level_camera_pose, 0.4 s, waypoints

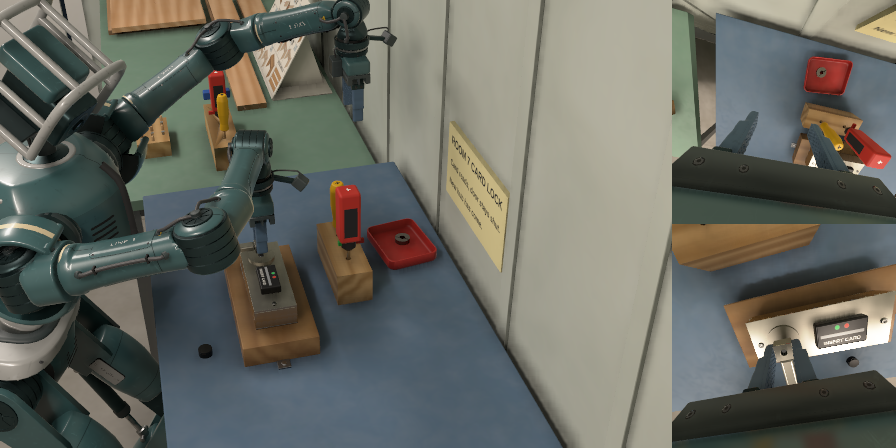R -169 967 1397, 0 100 0, 24 0 -97, 23. L 15 810 1654, 0 100 0, 23 0 -97, 70. Base. Camera 1932, -1 55 83, 100 2 0
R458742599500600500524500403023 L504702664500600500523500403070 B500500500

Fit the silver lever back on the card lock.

R458746599500600500524500403000
